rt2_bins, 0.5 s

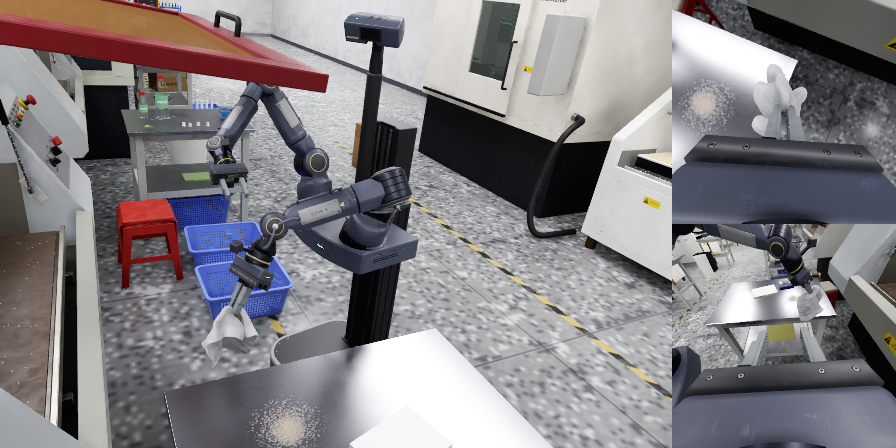R 472 7 1091, 16 93 -34, 99 -17 0, 46. L 649 367 956, 53 13 -84, 15 -99 -6, 7. Camera 1095 1296 1686, -56 -71 -43, -81 58 9

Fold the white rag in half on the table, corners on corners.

0 128 128 128 128 128 128 149 70 82 188 129 160 83 243
